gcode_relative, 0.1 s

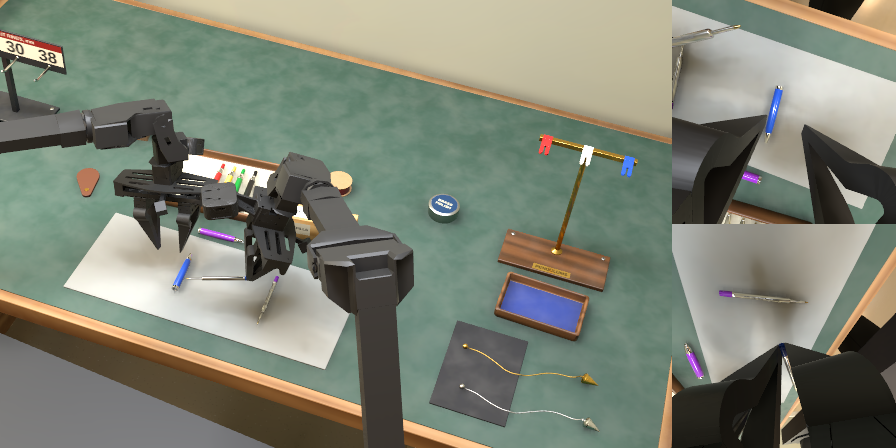R 404 -122 70, -23 27 -93, -85 -52 5, 5. L 416 17 58, -24 -17 -96, -17 98 -13, 34. Camera -502 -581 1220, 66 24 -72, 40 -91 6

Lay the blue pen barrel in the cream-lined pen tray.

T1 G91 G1 X-5.1 Y-8.4 Z3.6 A0.5 B2.7 C-9.2 S0.4
T2 G91 G1 X0.7 Y-2.5 Z-2.9 A0.0 B-0.1 C-0.1 S34.3
